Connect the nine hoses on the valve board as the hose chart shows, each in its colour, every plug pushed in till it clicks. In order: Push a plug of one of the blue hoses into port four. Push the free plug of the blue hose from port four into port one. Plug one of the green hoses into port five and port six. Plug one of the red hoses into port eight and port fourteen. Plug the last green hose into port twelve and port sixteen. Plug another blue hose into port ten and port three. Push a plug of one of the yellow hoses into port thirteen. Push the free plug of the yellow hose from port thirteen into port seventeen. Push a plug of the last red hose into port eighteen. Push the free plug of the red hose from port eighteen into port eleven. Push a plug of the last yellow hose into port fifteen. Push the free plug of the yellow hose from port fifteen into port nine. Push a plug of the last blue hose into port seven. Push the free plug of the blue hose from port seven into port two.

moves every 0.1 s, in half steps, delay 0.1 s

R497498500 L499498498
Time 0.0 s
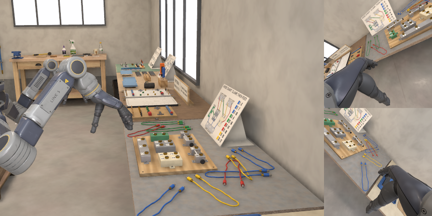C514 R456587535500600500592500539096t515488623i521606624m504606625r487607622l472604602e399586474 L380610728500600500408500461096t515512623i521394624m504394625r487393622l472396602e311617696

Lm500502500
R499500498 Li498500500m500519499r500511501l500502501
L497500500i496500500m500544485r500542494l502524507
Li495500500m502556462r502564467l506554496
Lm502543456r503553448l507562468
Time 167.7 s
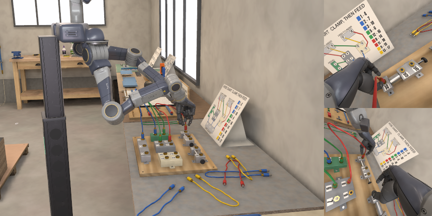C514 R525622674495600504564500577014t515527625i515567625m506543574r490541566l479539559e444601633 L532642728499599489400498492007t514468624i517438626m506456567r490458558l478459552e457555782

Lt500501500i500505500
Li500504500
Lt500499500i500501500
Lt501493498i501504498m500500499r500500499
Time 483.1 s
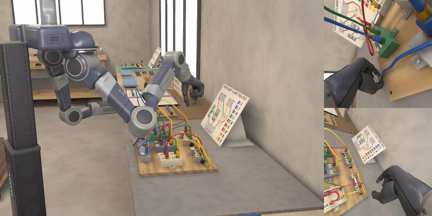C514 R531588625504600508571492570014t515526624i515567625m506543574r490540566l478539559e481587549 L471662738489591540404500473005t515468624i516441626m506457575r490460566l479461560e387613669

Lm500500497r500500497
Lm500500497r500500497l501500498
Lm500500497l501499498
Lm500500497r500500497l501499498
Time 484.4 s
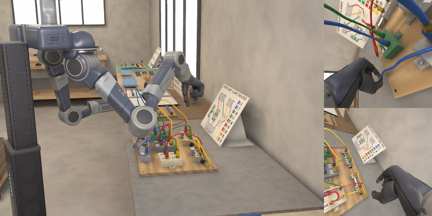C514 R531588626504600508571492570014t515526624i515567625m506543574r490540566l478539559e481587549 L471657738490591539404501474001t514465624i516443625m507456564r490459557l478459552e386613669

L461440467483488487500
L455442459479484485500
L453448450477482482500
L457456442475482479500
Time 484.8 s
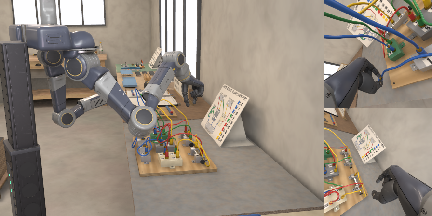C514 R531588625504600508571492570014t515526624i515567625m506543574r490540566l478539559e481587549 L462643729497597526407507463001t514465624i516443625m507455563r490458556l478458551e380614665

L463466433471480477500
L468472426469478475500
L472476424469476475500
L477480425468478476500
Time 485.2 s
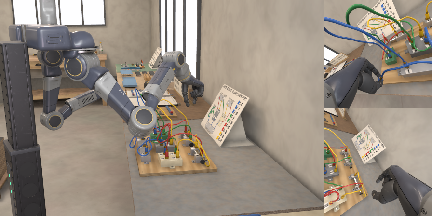C514 R531588625504600508571492570014t515526624i515567625m506543574r490540566l478539559e481587549 L455636713513599505416513447001t514465624i516443625m507455563r490458556l478458551e368615658

L490486428467478475500t506471487i506528486r500499499
L502492432468478474500t505474489i505525489
L515496432469478475500t504481493i503517493m500499499l500500499
L524500435469478475500t503485495i502514495
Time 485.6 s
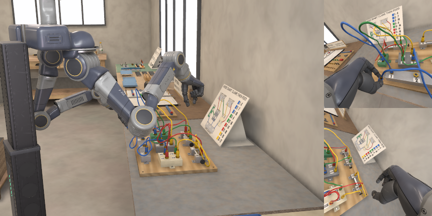C514 R530588625504600508571492570014t515526624i515567625m506543574r490540566l478539559e481587549 L455633696532594485430513430002t515466624i516443625m507455563r490457556l478458551e355613651

L528504437469478475500
L531506440471478477500
L535506450475482479500
L541510458480486483500
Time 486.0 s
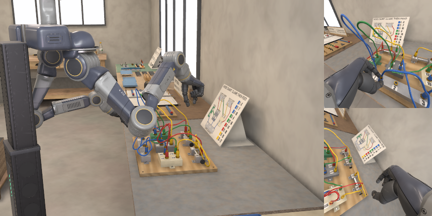C514 R531588625504600508571492570014t515526624i515567625m506543574r490540566l478539559e481587549 L462633684549583474443508419003t516466624i516442625m507454562r490457555l478458550e349611649

L544512465483488487500
L544514472487490489500
L536516478490492490500
L524518485492496493500
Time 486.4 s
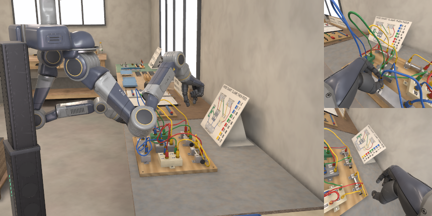C514 R531588625504600508571492570014t515526624i515567625m506543574r490540566l478539559e481587549 L473636675561573468452502412003t516466624i516442625m507454562r490457555l478458550e352612651

L511516492495498496500
L503510498
hold
L497500500
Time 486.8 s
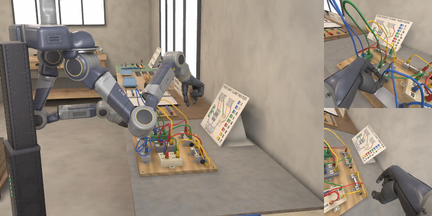C514 R531588625504600508571492570014t515526624i515567625m506543574r490540566l478539559e481587549 L476639673563570467453501412002t516466624i516442625m507454562r490457555l478458550e354612652

hold
L497500500
Lt501486495
R495504506502494496500
R492510513505488489500
R489516523506480481500
R488522531509472476500
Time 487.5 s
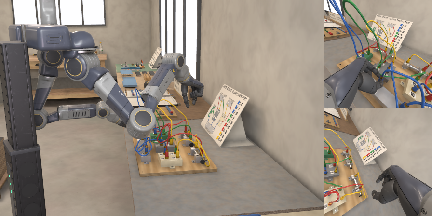C514 R530589627507599510567488573014t515526624i515567625m506543574r490540566l478539559e480589549 L476639673563570467453501412002t516466624i516442625m507454562r490457555l478458550e354612652

R486528535512468472500
R486530538513466471500
R486530538512466469500
R487532537512466469500
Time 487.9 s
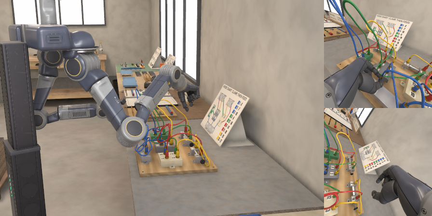C514 R529595635523595521544470585014t515526624i515567625m506543574r490540566l478539559e470597548 L476639673563570467453501412002t516466624i516442625m507454562r490457555l478458550e354612652

R487532537513466471500
R487532537513464471500
R487532537510464470500e483510497
R489532535510466470500e490506500
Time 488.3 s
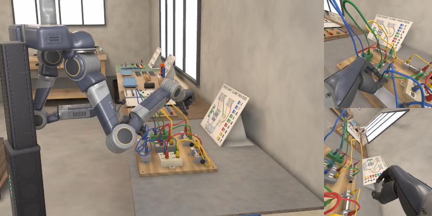C514 R527602644536585538512456589014t515526624i515567625m506543574r490540566l478539559e462603549 L476639673563570467453501412002t516466624i516442625m507454562r490457555l478458550e354612652

R489532535512466469500e492506506
R489532535512466469500
R489532535512466469500
R489528533512468472500
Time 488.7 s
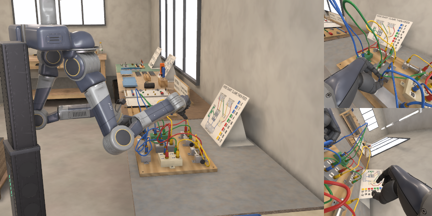C514 R525609653542572555478449583014t515526624i515567625m506543574r490540566l478539559e460604550 L476639673563570467453501412002t516466624i516442625m507454562r490457555l478458550e354612652

R493520525507476480500
R495512516505484486500
R495506506
R496500501500498497500
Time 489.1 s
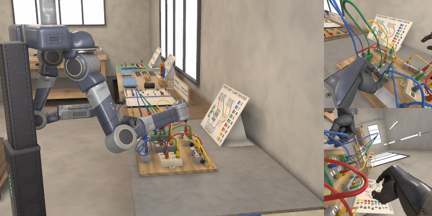C514 R524613659541562567455450574014t515526624i515567625m506543574r490540566l478539559e462605555 L476639673563570467453501412002t516466624i516442625m507454562r490457555l478458550e354612652

hold
hold
hold
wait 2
R498498501
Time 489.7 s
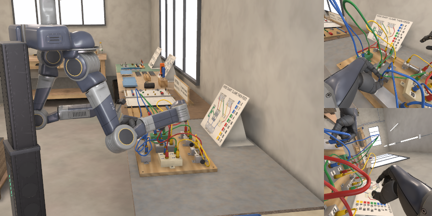C514 R524614659541561567454450573014t515526624i515567625m506543574r490540566l478539559e462605555 L476639673563570467453501412002t516466624i516442625m507454562r490457555l478458550e354612652

hold
hold
hold
L496506501498500494500t500486495i503515494
L494514502496500488500
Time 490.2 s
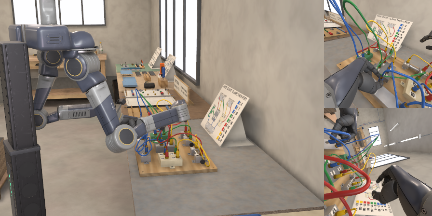C514 R524613659541561567454450573014t515526624i515567625m506543574r490540566l478539559e462605555 L476639673563570467453501412002t516466624i516442625m507454562r490457555l478458550e354612652

L491518502495500486500
L491518502495500486500
L496516501497500490500
L497512500
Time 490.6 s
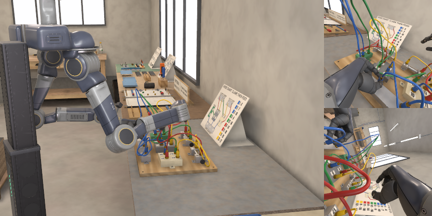C514 R524613659541561567454450573014t515526624i515567625m506543574r490540566l478539559e462605555 L475643673569563465453502412002t514466624i517443625m507454562r490457555l478458550e350611650

R499498498 L498510501
L497510500t504485495
L497510500
L497510500t503482494i502517493m500501501
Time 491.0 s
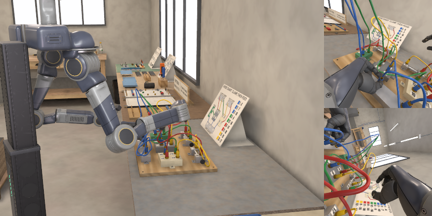C514 R524613659541561567454450573014t515526624i515567625m506543574r490540566l478539559e462604555 L475645673571561465453503412002t514466624i517443625m507454562r490457555l478458550e350611650

Lt503478492i503521491
Lt503475490i504524489
Lt503472488i505526487
Lt504469486i506529485
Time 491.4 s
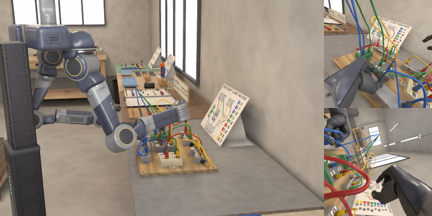C514 R524613659541561567454450573014t515526624i515567625m506543574r490540566l478539559e462604555 L475645673571561465453503412001t516465624i516443625m507455563r490457555l478458550e350611649

L496508498t504468484i506531483
L496510498
L496514498t504469485i506531483
L496518498
